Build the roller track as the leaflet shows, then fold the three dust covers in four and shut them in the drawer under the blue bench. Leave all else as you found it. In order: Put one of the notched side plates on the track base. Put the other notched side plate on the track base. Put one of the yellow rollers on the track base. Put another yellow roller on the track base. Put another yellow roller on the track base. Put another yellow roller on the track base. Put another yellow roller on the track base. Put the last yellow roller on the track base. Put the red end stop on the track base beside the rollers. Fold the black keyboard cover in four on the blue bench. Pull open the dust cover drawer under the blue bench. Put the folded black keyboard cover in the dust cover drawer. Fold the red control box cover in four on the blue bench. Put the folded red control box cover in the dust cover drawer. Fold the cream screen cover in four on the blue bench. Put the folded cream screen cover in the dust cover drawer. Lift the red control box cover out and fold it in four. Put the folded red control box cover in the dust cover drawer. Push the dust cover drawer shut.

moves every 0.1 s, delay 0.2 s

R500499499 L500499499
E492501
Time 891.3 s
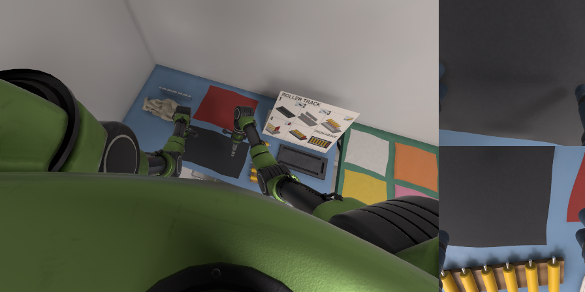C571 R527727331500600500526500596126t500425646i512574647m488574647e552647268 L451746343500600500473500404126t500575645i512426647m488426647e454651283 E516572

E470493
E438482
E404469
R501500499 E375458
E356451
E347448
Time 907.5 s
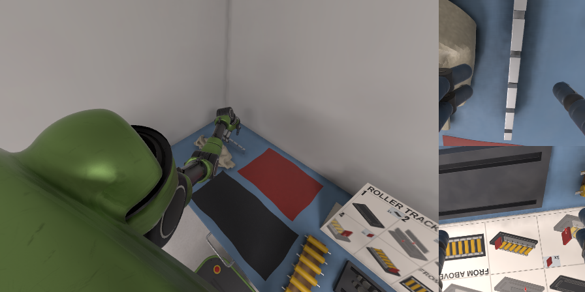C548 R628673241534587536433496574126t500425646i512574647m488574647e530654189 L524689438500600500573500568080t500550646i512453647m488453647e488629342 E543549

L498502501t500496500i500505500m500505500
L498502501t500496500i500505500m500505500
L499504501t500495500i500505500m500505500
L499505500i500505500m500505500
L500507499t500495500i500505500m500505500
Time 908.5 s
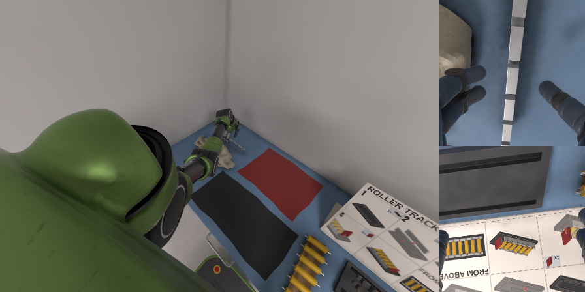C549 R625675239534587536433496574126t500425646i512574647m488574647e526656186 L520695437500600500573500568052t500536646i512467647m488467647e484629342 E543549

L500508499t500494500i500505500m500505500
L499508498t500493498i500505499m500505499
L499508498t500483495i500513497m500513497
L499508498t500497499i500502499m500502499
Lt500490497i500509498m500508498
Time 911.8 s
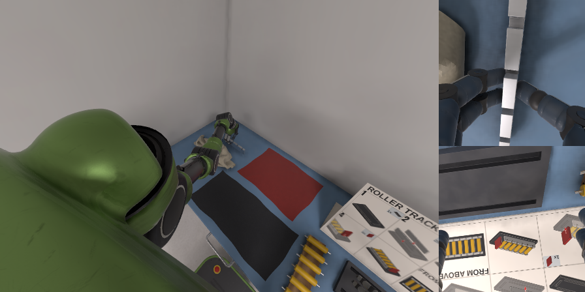C548 R628673241534587536433496574126t500425646i512574647m488574647e530654188 L523699439500600500573500568006t500510642i512488645m488488645e488626345 E543549

R499468498e502474501 L500464498e500473500
R500466498e503472502 L500462498e500472499
R500467499e502472502 L500464498e500471500
R500470499e502471501 L500467498e500470501
R500471499e501471501 L500468499e501469501
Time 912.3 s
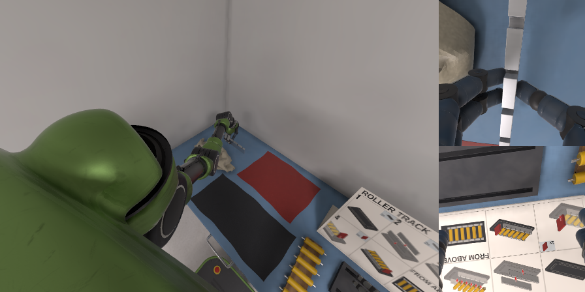C549 R626672240534587536433496574126t500425646i512574647m488574647e528655188 L520697438500600500573500569006t500510642i512488645m488488645e486628343 E543549

R500470498e501471501 L500468499e501469501
R500470498e501471501 L500467499e500470501
R500471498e501471501 L500468498e500470501
R500471498e501471501 L500468498t500479489i500521490m500521490e500470501
R500471498e501471501 L500469498e500470501
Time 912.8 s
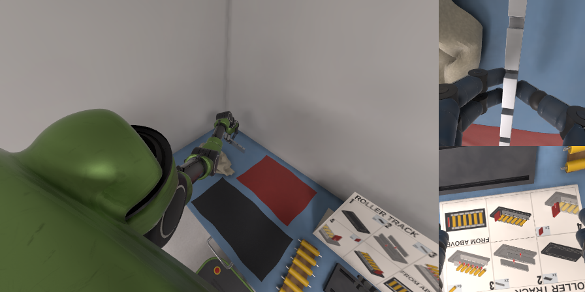C548 R626672242534587536433496574126t500425646i512574647m488574647e528655189 L520697440500600500572500569006t500510642i512488645m488488645e485628345 E543549

R500470498e501471501 L500468499e500470501
R500471499e501472501 L500469499e500470501
R500471499e501472501 L500469499e500470501
R500473499e501472500 L500471498e500470501
R500472498e501471501 L500470498e500470501
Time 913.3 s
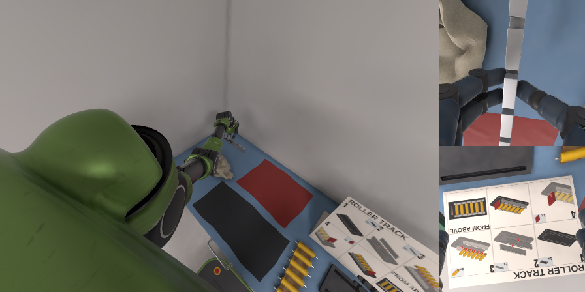C549 R626674241534587537432496573126t500425646i512574647m488574647e529657187 L519699438500600500572500569006t500511642i512488645m488488645e485630342 E543549

R500472498e500471500 L500469498e500470501
R500471498e500471501 L500469498e500469501
R500474498e500471500 L499471498e501468502
R500478498e499472499 L499476498e501469503
R500485498e499479499 L500482499e501476503
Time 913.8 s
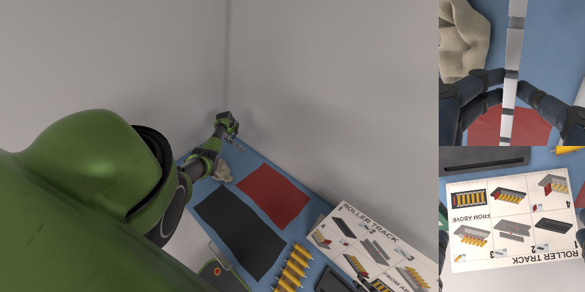C549 R624671243534587536433496574126t500425646i512574647m488574647e526654190 L518697441500600500573500569006t500511642i512488645m488488645e483628346 E543549

hold
hold
L500496498
hold
hold
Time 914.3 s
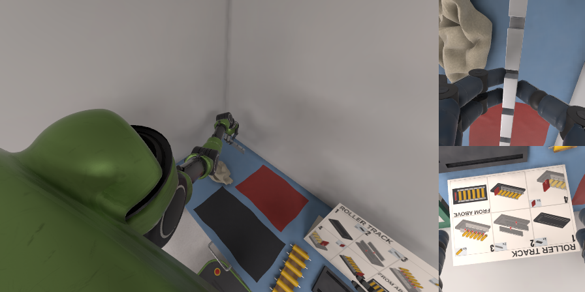C549 R626676239534587536432496574126t500425646i512574647m488574647e527656186 L519701437500600500572500569006t500511642i512488645m488488645e484629342 E543549

hold
R499503499499497500500 L504498486500507500500
R499507500498494500500 L508499474500514500500
R499511501496491501500 L512501463500520500500
R499512501496490501500 L514500459500523500500
R499513501496490501500 L515501458500523500500
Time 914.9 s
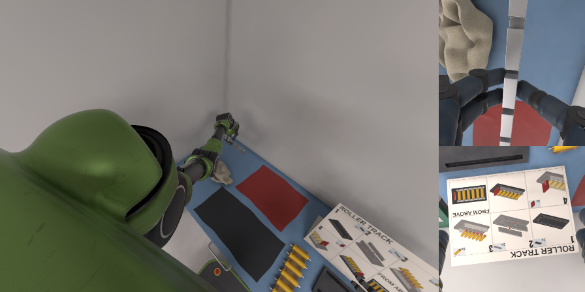C549 R625676239533587536431496572126t500425646i512574647m488574647e527656186 L520701434500600500576500565006t500511642i512488645m488488645e484631339 E543549

R499513502496490500500 L514501458500524500500
R499512502496490500500 L514501458500524500500
R499512502495490500500 L514501458500524499500
R499512502495490501500 L514501458499524500500t500479490
R499512501496491501500 L514502458499524500500
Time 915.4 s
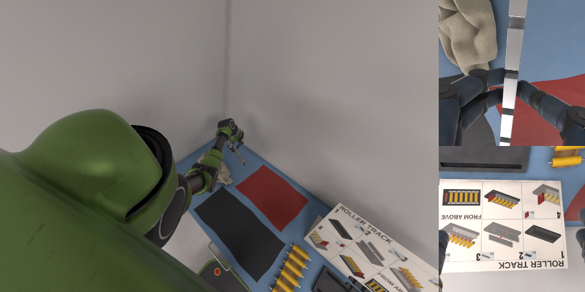C549 R625682241528589535422500562126t500425646i512574647m488574647e527656186 L525703419500600501592500539006t500511642i512488645m488488645e483640329 E543549

R499512502496491501500 L513502458499524500500
R499513501496491501500 L514502458500524500500
R498512502496490500500 L514501458500524500500
R498512502496490500500 L514502458499524500500
R498512502496490500500 L514502459499524500500
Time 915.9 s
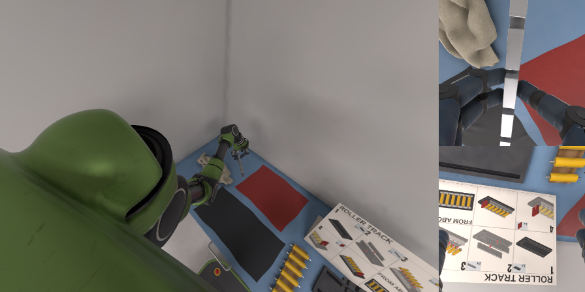C549 R624687242522592533414502552126t500425646i512574647m488574647e527656186 L530704403500600501600500507006t500511643i512488645m488488645e483646320 E543549

R499512502495490501500 L514504458499523500500
R499512502495490501500 L514506458500523500500
R499513502495490501500 L514508458500524500500
R498513502496490501500 L515508458500524500500
R498513502496490500500 L515509458499524500500
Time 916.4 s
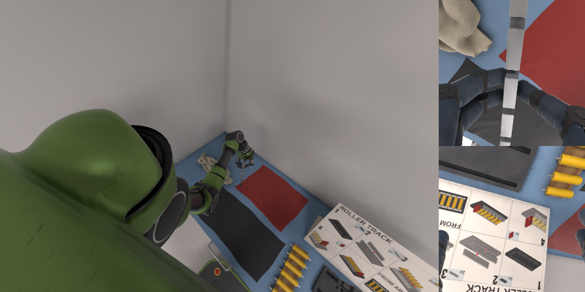C549 R624692243517594529408504539126t500425646i512574647m488574647e528656186 L536706387500600500597500476006t500511643i512488645m488488645e484650312 E543549

R498512502496490500500 L515509457499524500500
R498512503496490500500 L515510457499524500500
R498512503496490501500 L515510457500524499500
R498512503496490501500 L515510457500523499500
R499512502495491501500 L515510458500523500500
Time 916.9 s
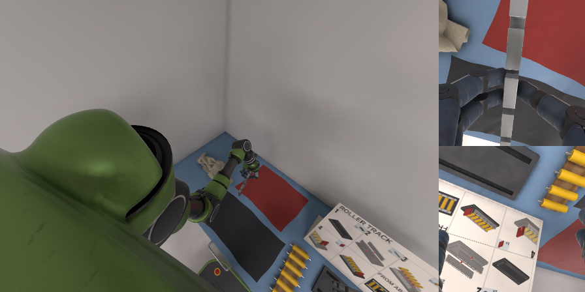C549 R623697245513596526404506526126t500425646i512574647m488574647e528656187 L542710371500600500584500446006t500511643i512488645m488488645e484652306 E543549

R498513502495491501500 L515510458499524500500
R498512502495490500500 L515510458499524500500
R498512503496490500500 L515510458499524500500
R498512503496490500500 L515510458500524500500
R498512503496490501500 L515510457500524500500
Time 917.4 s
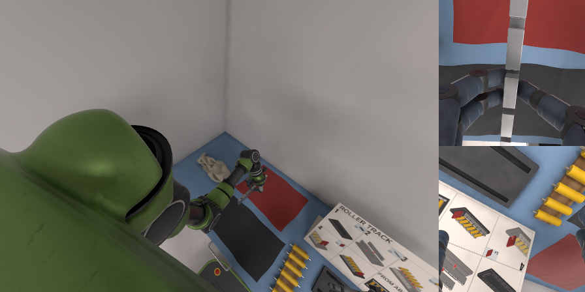C549 R623702246508597521401506513126t500425646i512574647m488574647e530657188 L548715355500600500563500422006t500511643i512488645m488488645e485654300 E543549

R498512503496490501500 L515510457500524500500
R498512502496490501500 L517510456500524500500
R498513502496490500500 L518510456500523500500
R498513503496491500500 L520510454500523500500
R498512503495491500500 L521510454499523500500
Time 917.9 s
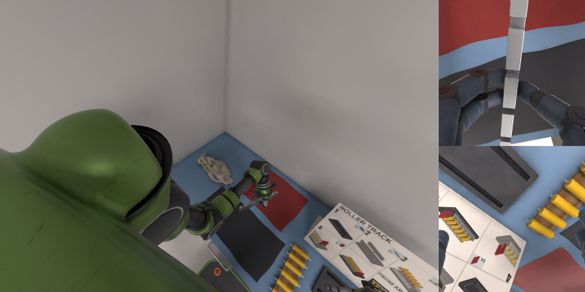C549 R622707247505599516400505499126t500425646i512574647m488574647e531657188 L555719339500600501535501406006t500511643i512488645m488488645e487655295 E543549

R498512503495491501500 L522510453499524500500
R498512503495490501500 L522510453499524500500
R498512503496490501500 L522510452500524499500
R498512503496490501500 L522510452500524499500
R498512503496490500500 L522509452500524499500
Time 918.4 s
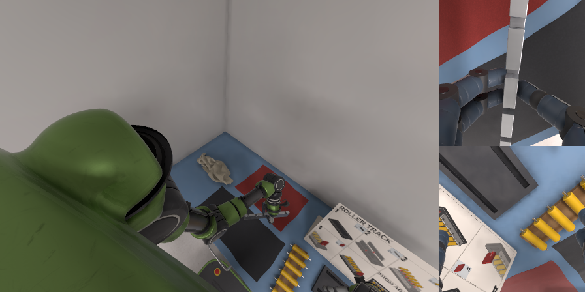C549 R621712249503599510401504486126t500425646i512574647m488574647e533657189 L563724322500600500504500400006t500511643i512488645m488488645e491654292 E543549

R497512503496490500500 L522509453500524500500
R497512503496490500500 L522509453499524500500
R498512503495490501500 L521510452499524500500
R498512503496491501500 L521509455499522500500
R498508502497493501500 L515506466500516500500
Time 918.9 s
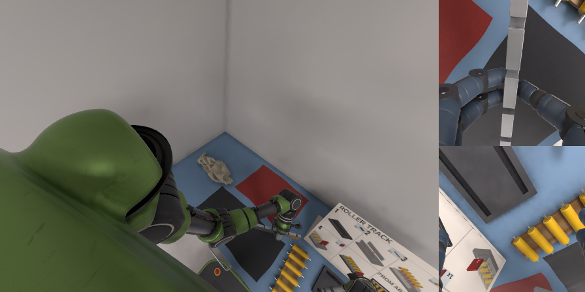C549 R621717250501600505404502473126t500425646i512574647m488574647e534658190 L572729303500600501472501404006t500511643i512488645m488488645e499653288 E543549

R498504501
L502500492500504500500
hold
hold
hold
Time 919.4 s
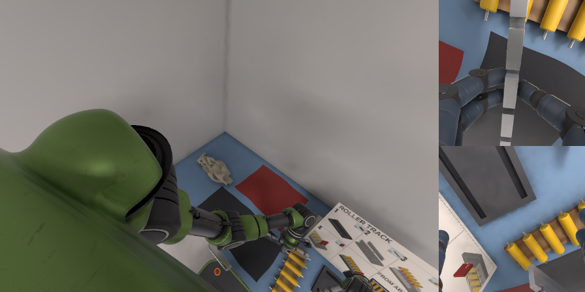C549 R620720251500600500407500465126t500425646i512574647m488574647e535658191 L577731292500600501453500412006t500511643i512488645m488488645e506650286 E543549

hold
hold
L498499500
R498499500
L498499501
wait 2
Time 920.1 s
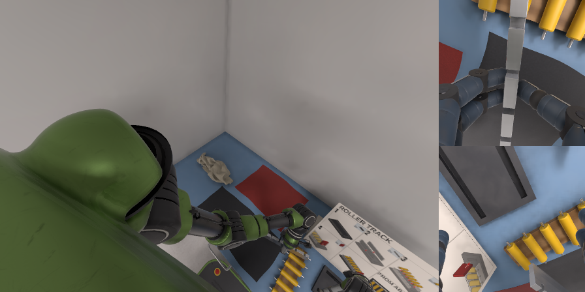C549 R620720251500600501407500464126t500425646i512574647m488574647e536658191 L577732291500600500452500412006t500511643i512488645m488488645e506650286 E543549

L499499500
R499499500
hold
B500497497
B502488489
B504476478
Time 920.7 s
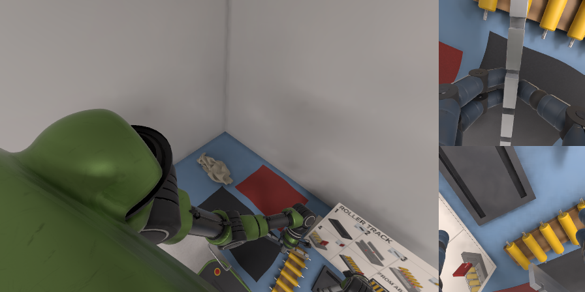C549 R620720251500600501407500465126t500425646i512574647m488574647e536658191 L577732292500600500452500412006t500511643i512488645m488488645e506650286 E543549

B505463467
B505453457
B506445450
Lt500480489i500521489m500521489 B507442447
B507442448
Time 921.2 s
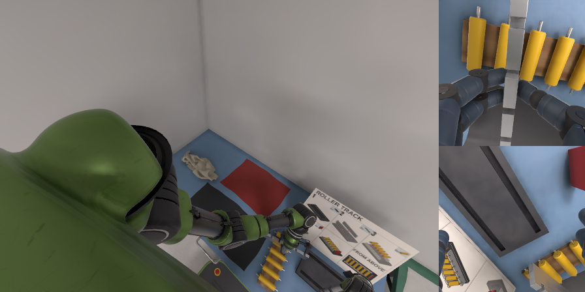C549 R629720248500600500406500466126t500425646i512574647m488574647e542658192 L587732289500600500451500413006t500511643i512488645m488488645e513649286 E543549

B506446451
B505452456
B504462464
B503474475
B502487488
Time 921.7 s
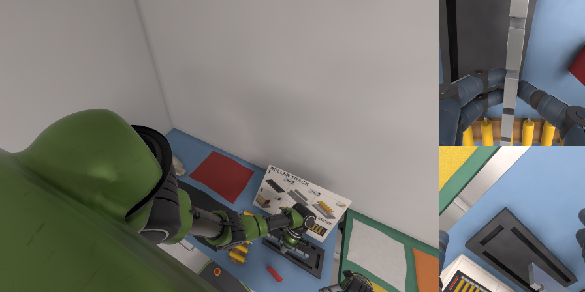C549 R623722253499600501406500465126t500425646i512574647m488574647e536660196 L580734294499600500452500413006t500511643i512488645m488488645e505652290 E543549

L496498502
hold
hold
L500498498500500499500
L502498497
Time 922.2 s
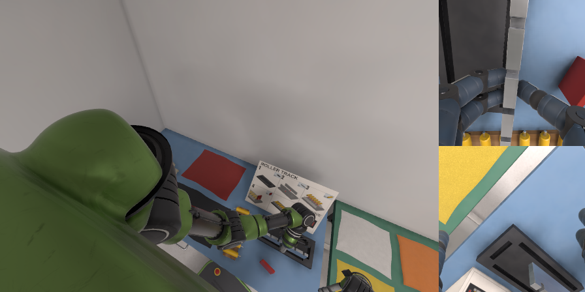C548 R616719256500600500406500465126t500425646i512574647m488574647e531657196 L573731297500600500451500413006t500511643i512488645m488488645e502649291 E543549

hold
hold
hold
hold
hold
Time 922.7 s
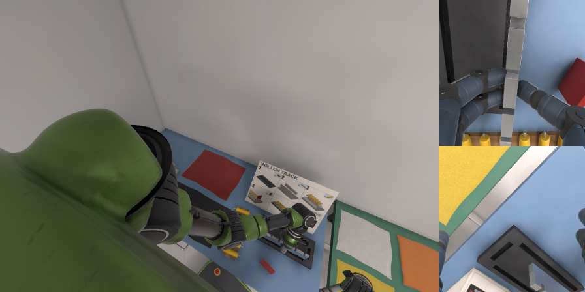C548 R617720255499600501406500465126t500425646i512574647m488574647e531657197 L574731296500600500451500413006t500511643i512488645m488488645e502649291 E543549

E489504
E464512
E430523
E396534
E373542
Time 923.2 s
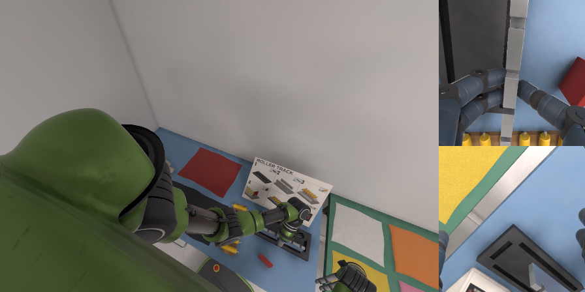C549 R616719260500600500408500462126t500425646i512574647m488574647e533657198 L572731299500600500455500411006t500511643i512488645m488488645e500649291 E539550

E364546
E372543
E395535
E430523
hold
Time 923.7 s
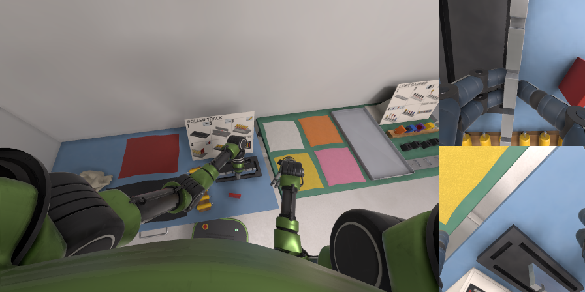C561 R578714328499600500447500415126t500425646i512574647m488574647e547652229 L519725334500600500515500401006t500511643i512488645m488488645e466643286 E502562

hold
hold
hold
hold
hold
L502507502502500501500
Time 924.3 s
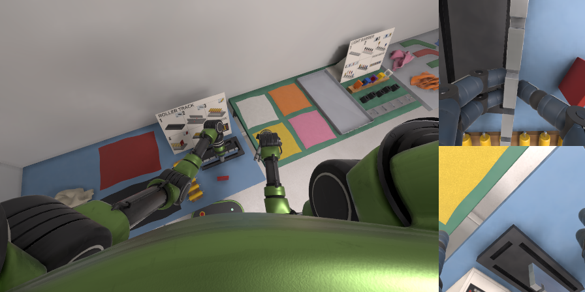C566 R558719344499600500470500405126t500425646i512574647m488574647e553657241 L500731336500600500539500408006t500511643i512488645m488488645e460649276 E491566

L503516504503501501500
L504522506504501502500
L504523506505501501500
L503521505504501501500
L502519502
L501517501
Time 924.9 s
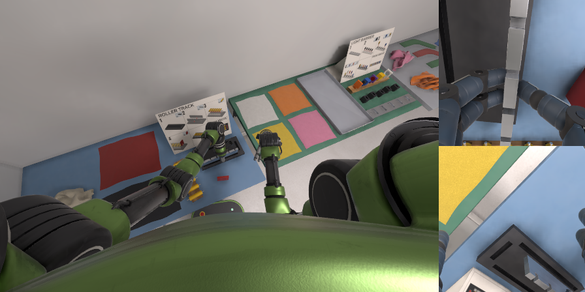C566 R558719344499600500470500405126t500425646i512574647m488574647e553657241 L501737338498600504539504408006t500511643i512488645m488488645e462647279 E491566

L500514500
L500510499
hold
hold
hold
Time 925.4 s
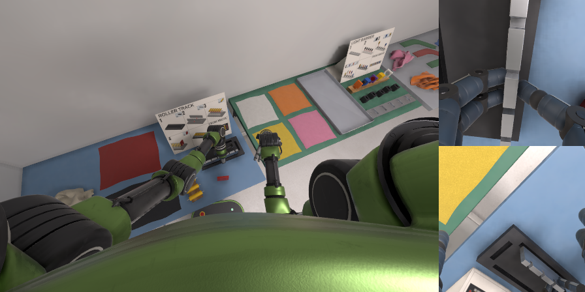C566 R558719344499600500470500405126t500425646i512574647m488574647e553657241 L502744339498600506538506408006t500511643i512488645m488488645e465644283 E491566

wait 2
L500500500
L500501500
L500502500
L500503499
L500503499
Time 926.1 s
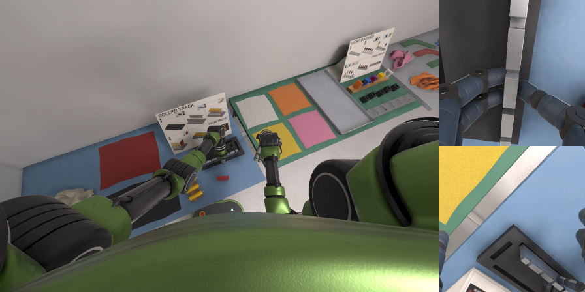C566 R558719344499600500470500405126t500425646i512574647m488574647e553657241 L502745339498600506538506408006t500511643i512488645m488488645e465644284 E491566

L500504498
L499504498
hold
hold
L499499499
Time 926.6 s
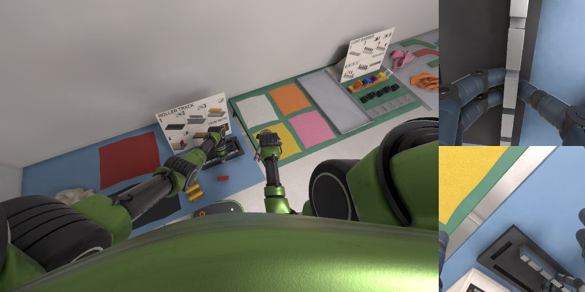C566 R558719344499600500470500405126t500425646i512574647m488574647e553657241 L502747339498600506538506408006t500511643i512488645m488488645e466642286 E491566

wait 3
L500500499
L500501499
L500502499
L499502499
L499503499
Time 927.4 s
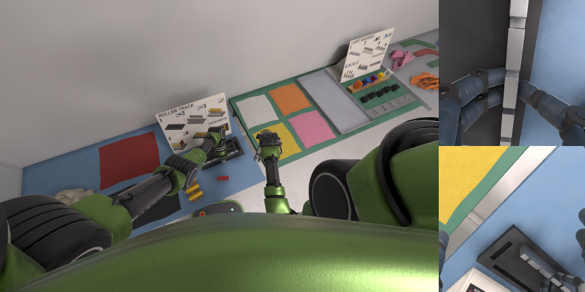C566 R558719344499600500470500405126t500425646i512574647m488574647e553657241 L502748339498600506538506408006t500511643i512488645m488488645e466641287 E491566

L499503499
L499503499t500480490m500522488
L499504499
L499505499
L499506498
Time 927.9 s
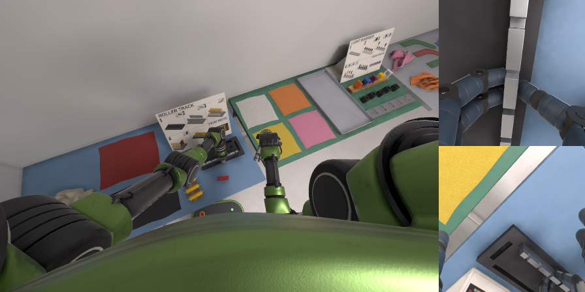C565 R557715346499600500469500405126t500425646i512574647m488574647e551653243 L501745341498600506538506407006t500511643i512488645m488488645e466635292 E491566

hold
Lt500477487i500518492m500518492
hold
L499505498
hold
